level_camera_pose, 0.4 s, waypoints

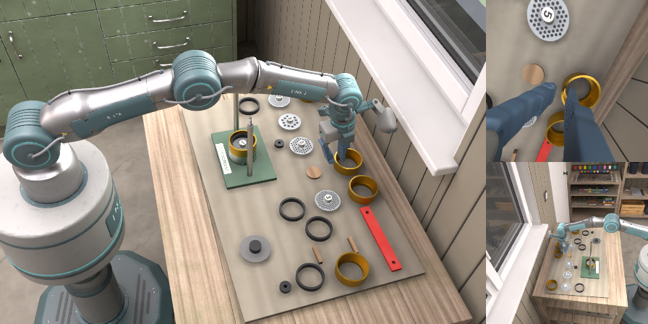R 278 1106 954, 10 99 4, 93 -11 35, 20. Base. Camera 1182, 0 77 64, 100 0 0
R569777489510599504593489535020 B500500500

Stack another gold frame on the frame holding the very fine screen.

R570784489510599504593489534020
